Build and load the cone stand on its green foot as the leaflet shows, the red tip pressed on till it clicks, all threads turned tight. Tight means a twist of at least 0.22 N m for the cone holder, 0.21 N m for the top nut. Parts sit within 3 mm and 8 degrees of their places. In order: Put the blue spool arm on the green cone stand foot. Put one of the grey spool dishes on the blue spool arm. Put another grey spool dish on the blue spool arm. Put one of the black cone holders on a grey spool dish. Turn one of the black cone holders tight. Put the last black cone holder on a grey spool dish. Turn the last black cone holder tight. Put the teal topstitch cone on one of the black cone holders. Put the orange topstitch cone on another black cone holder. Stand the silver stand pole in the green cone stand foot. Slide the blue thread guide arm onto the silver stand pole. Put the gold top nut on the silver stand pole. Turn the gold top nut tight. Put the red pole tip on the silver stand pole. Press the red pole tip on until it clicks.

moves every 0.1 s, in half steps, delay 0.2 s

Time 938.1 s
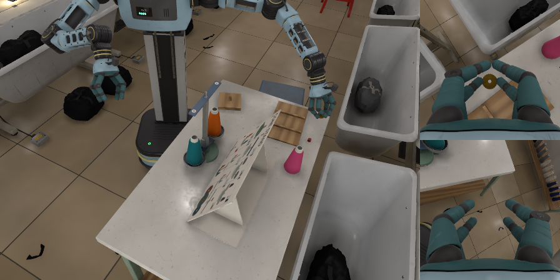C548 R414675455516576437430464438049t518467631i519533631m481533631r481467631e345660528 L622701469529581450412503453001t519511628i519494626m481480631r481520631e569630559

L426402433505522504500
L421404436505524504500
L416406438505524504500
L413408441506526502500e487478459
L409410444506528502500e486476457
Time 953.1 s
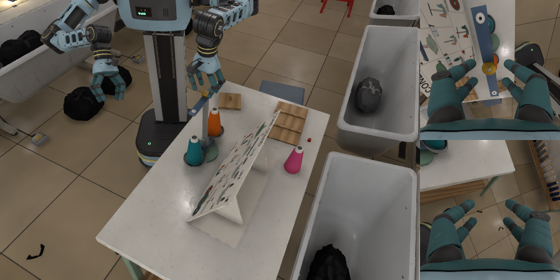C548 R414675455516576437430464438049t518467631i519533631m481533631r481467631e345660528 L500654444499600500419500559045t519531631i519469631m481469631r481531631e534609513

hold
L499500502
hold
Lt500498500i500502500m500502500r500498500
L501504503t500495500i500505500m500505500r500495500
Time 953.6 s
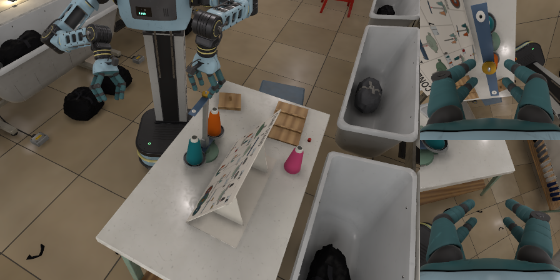C548 R414675455516576437430464438049t518467631i519533631m481533631r481467631e345660528 L500654444500600500419500559045t519531631i519469631m481469631r481531631e533609513

L502514501
L500516500500472500500t500495500i500505500m500505500r500495500
L499512502500432500500t500499500i500502500m500502500r500498500
L499504502500398500500t500496499i500506499m500506499r500494499e496494501
L501500504498382499500t500499500i500501500m500501500r500499500
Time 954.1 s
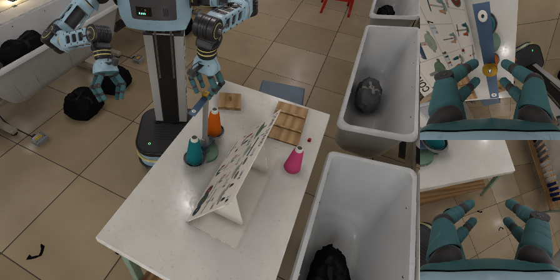C548 R414675455516576437430464438049t518467631i519533631m481533631r481467631e345660528 L500656444500600501412500548034t519525631i519474631m481475631r481526631e533610512

L501498503498378499500t500495499i500507498m500507498r500493498
L499498502500376500500t500500501i500501500m500501500r500499500
L499498502500376500500i500500501m500499501r500500501
L499500504500376500500i500498501m500498501r500502501e494492498
L499504504500404500500
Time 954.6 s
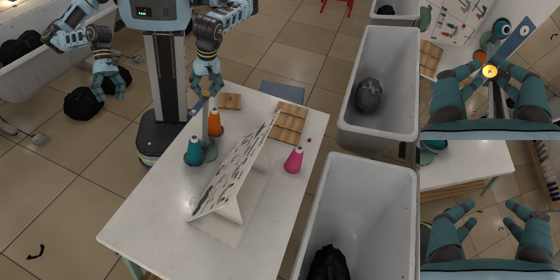C548 R414675455516576437430464438049t518467631i519533631m481533631r481467631e345660528 L501656444500600500407500463028t519523631i519478631m481478630r481522630e533609513

L499512504500442500500
L499516504
hold
hold
hold
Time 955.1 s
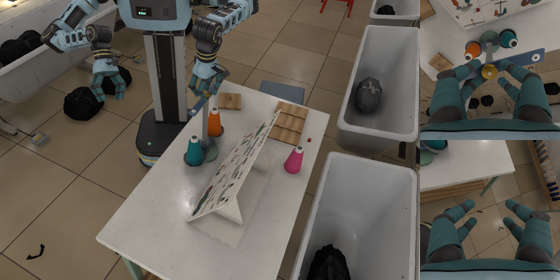C548 R414675455516576437430464438049t518467631i519533631m481533631r481467631e345660528 L500658444500600500431500427030t519523631i519477631m481477631r481523631e534608513

hold
Lt500491499i500508500m500508500r500492500
Lt500497499i500503499m500502499r500498499
Lt500494498i500508498m500507498r500492498
Lt500496500i500505500m500504500r500496500
Lt500497501i500503501m500503501r500497501
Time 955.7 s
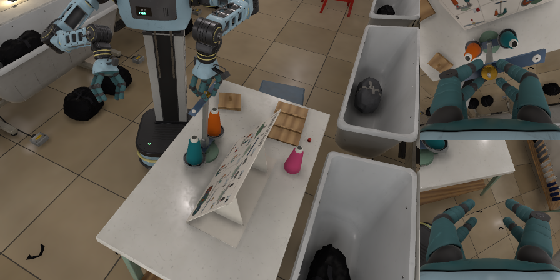C548 R414675455516576437430464438049t518467631i519533631m481533631r481467631e345660528 L500658444500600500431500427020t519518630i519482630m481482630r481518630e534609513

Lt500497501i500503501m500502501r500498501
Lt500496501i500504501m500503501r500496501
Lt500498500i500501500m500502500r500498500
Lt500496498i500506498m500506498r500494498
Lt500498500i500502500m500501500r500499500
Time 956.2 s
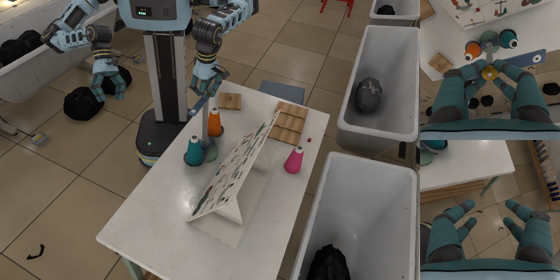C548 R414675455516576437430464438049t518467631i519533631m481533631r481467631e345660528 L500658444500600501431500427006t519511630i519489631m481488630r481512630e534609513

L501498503498514499500t500496499i500506498m500505498r500495498
L501498503498552499500t500493497i500510496m500509496r500491496
L499498502500594500500t500496498i500507497m500507497r500493497
L499498502500622500500m500505499
L499498502500632500500m500504499e495504496
L499498504500634500500t500497499i500506497m500505498r500494498
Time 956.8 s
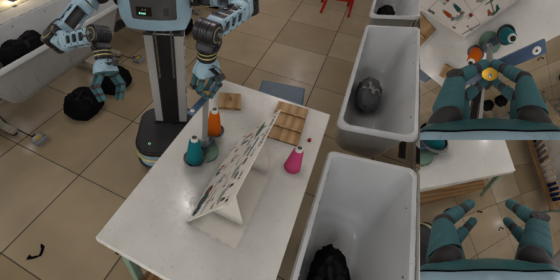C548 R414675455516576437430464438049t518467631i519533631m481533631r481467631e345660528 L501659444500600500404500471001t519509630i519491630m481490630r481510630e534610513

L499498504500634500500
L499498504500634500500i500506498
L499498502500636500500m500504498r500495498e495504496
L501498503500636500500i500505499m500503499
L499498502500636500500t500498500r500496499
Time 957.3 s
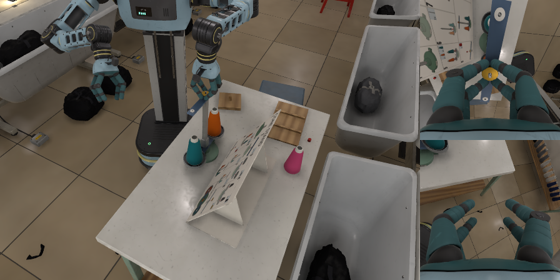C548 R414675455516576437430464438049t518467631i519533631m481533631r481467631e345660528 L500659444500600500417500555001t519508630i519491630m481491630r481509630e534611512

L499498502500634500500i500504498m500502499r500497499
L499498502500634500500t499499500i500503499m500501500e495502496
L501498503500634500500t499500500i500502499r500498500
L501498504500636500500i500501499m500499500r500499500
L499498504500636500500t500501500r500499500
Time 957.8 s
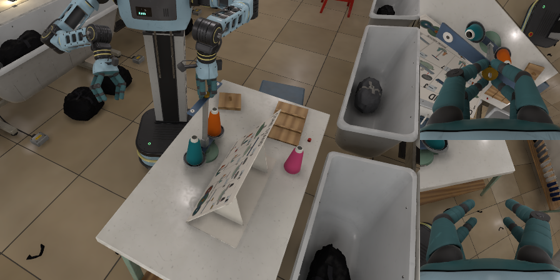C548 R414675455516576437430464438049t518467631i519533631m481533631r481467631e345660528 L501658444500600500509500600003t519509631i519490631m481490630r481510631e534611512

L499498504500636500500i500501500m500499500r500500499
L499498502500636500500i500501500e493500495
L499498502500634500500r500499500
L499498502501634498500t500499500i500503499m500501500r500497500
L499498504501634498500t500498499i500504498m500503499r500496499
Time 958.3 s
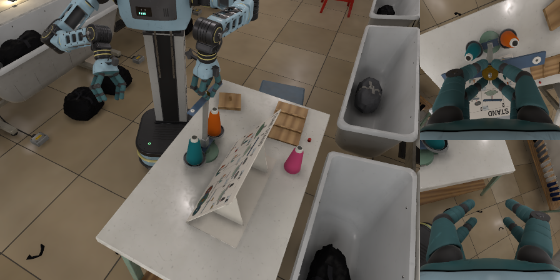C548 R414675455516576437430464438049t518467631i519533631m481533631r481467631e345660528 L500658444500600500588500548004t519510631i519490631m481489630r481512631e535612512

L499500504500636500500m500502499
L499498502500636500500t500499500i500502499m500501500r500498499e495504496
L501498503500636500500
L499498502500636500500
L499498504500634500500t499500500i500501500m500500499e495502496
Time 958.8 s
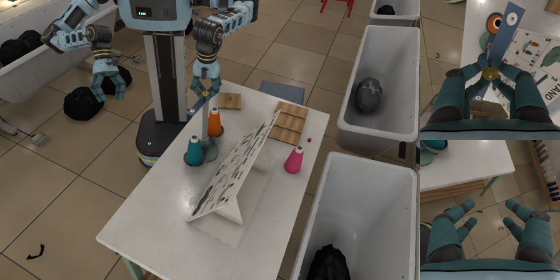C548 R414675455516576437430464438049t518467631i519533631m481533631r481467631e345660528 L501658444500600500593500463003t519509631i519490631m481489630r481511631e534614512

L499498504500634500500m500499500r500499500
L499498504498634499500t499501500i500501500
L499498502498636499500
L499498502498636499500i500501500e498502499
L499498502500622500500r500500499
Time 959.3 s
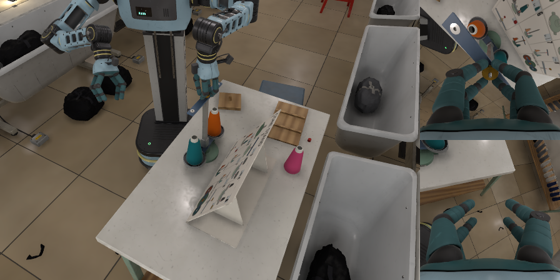C548 R414675455516576437430464438049t518467631i519533631m481533631r481467631e345660528 L501658444500600500512500401004t519510631i519489631m481489630r481512631e534615512

L499498504500584500500
hold
Li500502499m500501500r500498500
Lt500499499i500503498m500502499r500497499
Lt500498499
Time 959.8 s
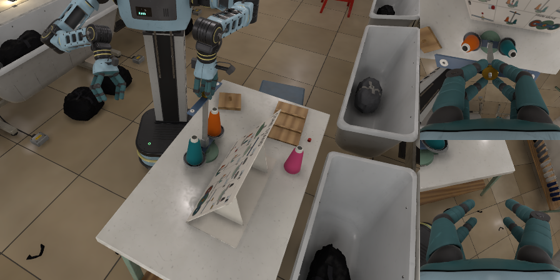C548 R414675455516576437430464438049t518467631i519533631m481533631r481467631e345660528 L500658444500600500466500406005t518510631i519489631m481489630r481512631e534615512

Li500503499r500497499
Lt500501500i500501500m500499500r500499500
Lt500505500i500496500m500496500r500504500
Lt500509501i500491501m500492501r500508501
Lt500509501i500491500m500492501r500508500
hold
L501500503r500503500
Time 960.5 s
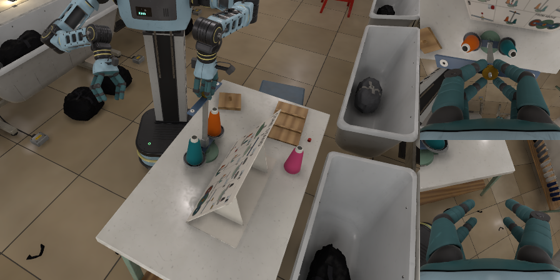C548 R414675455516576437430464438049t518467631i519533631m481533631r481467631e345660528 L500658444500600500466500406018t519517631i519483631m481483631r481517631e535615512

hold
hold
L499496502500490500500
L499492502500476500500
L499490502500444500500
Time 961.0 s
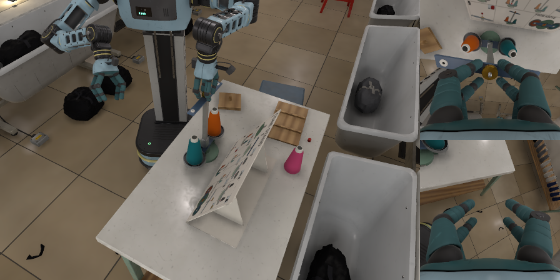C548 R414675455516576437430464438049t518467631i519533631m481533631r481467631e345660528 L501658444500600500468500405024t519520631i519480631m481480631r481520631e535615512

L501494504500408500500e496492499
L501496504500380500500
L501498504500366500500
L499498502500364500500
L499500502500362500500e494496498
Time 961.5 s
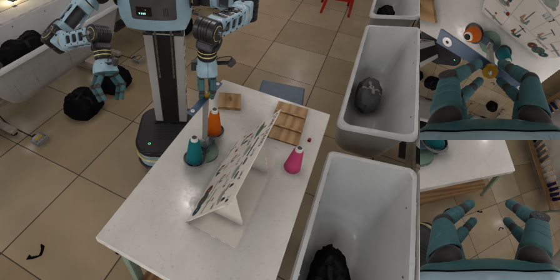C548 R414675455516576437430464438049t518467631i519533631m481533631r481467631e345660528 L501657444500600500539500408024t519520631i519480631m481480631r481520631e535614512

L499500502500362500500
L501498503500362500500
L499498504500362500500
L499498502500362500500e494494498
L499498502500362500500
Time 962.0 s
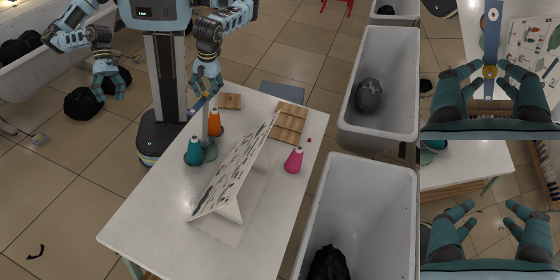C548 R414675455516576437430464438049t518467631i519533631m481533631r481467631e345660528 L501657444500600500596500473024t519520631i519480631m481480631r481520631e534613512

L499498502500362500500
L501500504500362500500
L501500504500360500500e494492498
L501500503500360500500
L499498502499362502500
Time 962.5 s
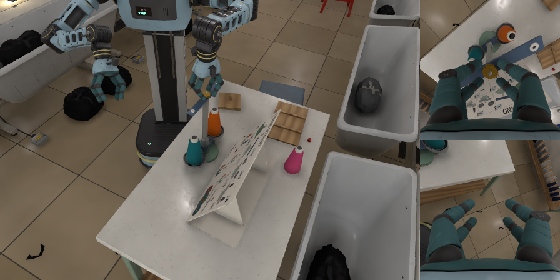C548 R414675455516576437430464438049t518467631i519533631m481533631r481467631e345660528 L501658444500600500574499567024t519520631i519480631m481480631r481520631e534612512

L499496502497362501500
L499498504498362499500
L501498504500362500500e496494499
L499500504500362500500
L499498502500362500500
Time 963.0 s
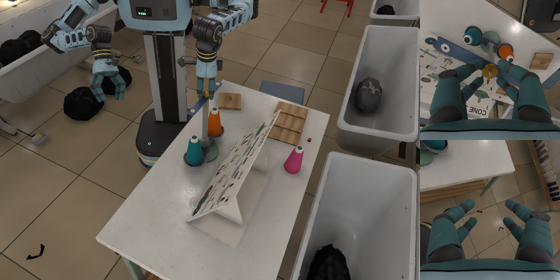C548 R414675455516576437430464438049t518467631i519533631m481533631r481467631e345660528 L501657444500600500484500599024t519520631i519480631m481480631r481520631e534612512

L499498502500362500500e496496501
L499498502500362500500
L499498502498362499500
L499498504498362499500e497492501
L499498504498362499500
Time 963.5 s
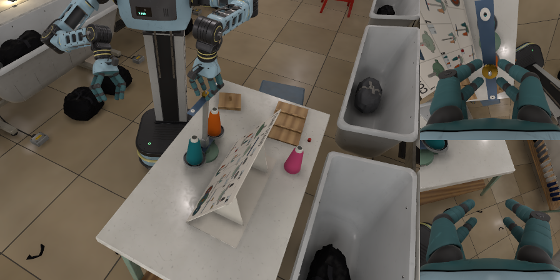C548 R414675455516576437430464438049t518467631i519533631m481533631r481467631e345660528 L501657444500600500405500530024t519520631i519480631m481480631r481520631e534610512

L501498504500362500500
L501500503500362500500e494490500
L501502503500384500500
L499506502500414500500
L499508504500450500500
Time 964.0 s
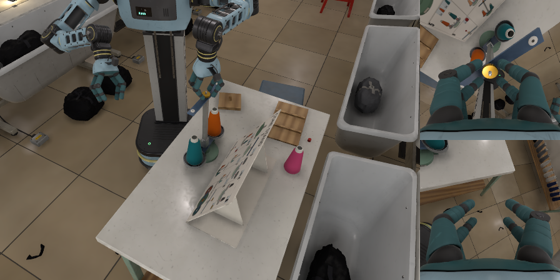C548 R414675455516576437430464438049t518467631i519533631m481533631r481467631e345660528 L501657444500600500416500446024t519520631i519480631m481480631r481520631e534608513

hold
hold
hold
hold
Lt500494500i500504500m500505500r500495500
